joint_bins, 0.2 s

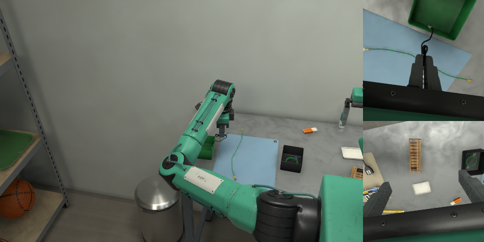R joints 112 17 -92 92 -69 93 -105, 547 3 311, 0 0 -100, 0 100 0, 110. L joints 58 53 -43 81 67 -106 -62, 643 483 115, 0 1 -100, 98 21 1, 3. Torso joints 589. Camera -522 286 1093, 76 24 -61, 26 -96 -6

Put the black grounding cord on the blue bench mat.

128 128 128 128 128 128 128 255 133 122 115 142 133 129 173 0 128
